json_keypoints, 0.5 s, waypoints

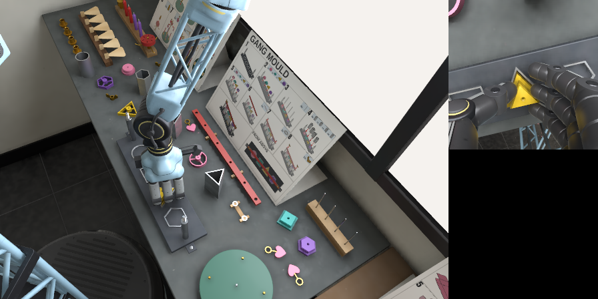R 257 -297 39, -9 -3 -100, -88 -47 9, 17, tips 0 -20 175, 30 14 177, 0 20 179, -30 19 178. Camera -172 -514 905, 57 9 -82, 23 -97 6
{"arm": {"points": [267.7, -293.0, 158.4, 273.4, -288.4, 37.3, 241.3, -305.7, 40.6], "thumb": [0.0, -20.2, 174.9], "index": [30.3, 14.5, 176.5], "middle": [0.0, 19.7, 178.5], "ring": [-30.3, 19.4, 177.8]}}

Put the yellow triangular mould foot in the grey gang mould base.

{"arm": {"points": [267.8, -293.0, 156.1, 275.7, -287.3, 34.7, 239.3, -306.9, 38.5], "thumb": [0.0, -23.1, 174.8], "index": [30.3, 16.6, 176.5], "middle": [0.0, 22.0, 178.5], "ring": [-30.3, 21.6, 177.9]}}
